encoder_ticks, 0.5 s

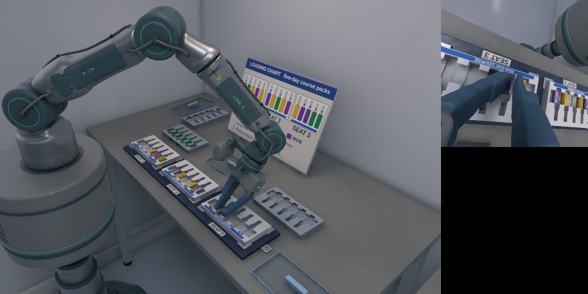R joints 52 56 84 -12 71 -39, 307 -427 45, -46 28 -84, 16 96 23, 13. Torso joints 252. Base. Camera -257 -972 718, 61 60 -52, 69 -72 -1
2637,2689,3005,1916,2853,1604,13,252,0,0,2048

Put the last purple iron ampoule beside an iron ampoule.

2587,2609,3129,2009,2826,1709,13,252,0,0,2048
